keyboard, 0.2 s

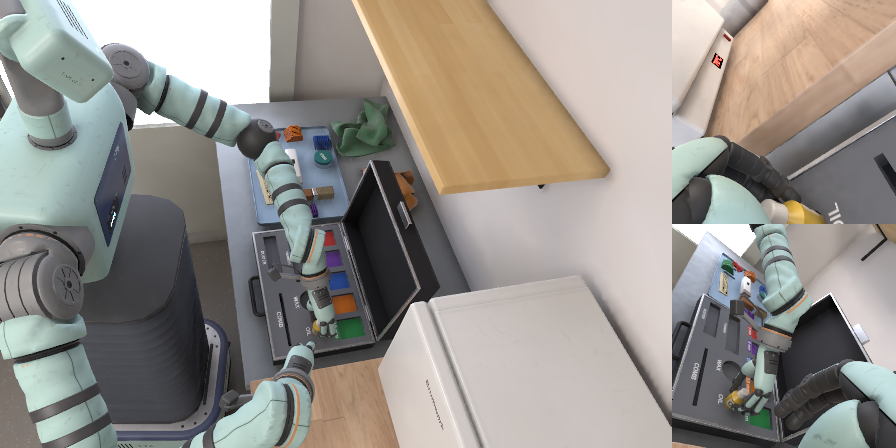R 30 819 301, 3 99 10, 32 -11 94, 50, tips 13 8 105, 18 70 106, 3 71 105. L 81 1006 480, 0 100 -2, -53 2 85, 21, tips 13 -22 104, 18 -56 105, 3 -57 105. Base. Camera 1061, 9 79 60, 99 -12 0

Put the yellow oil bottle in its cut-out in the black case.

R> x1 L> f4 x15
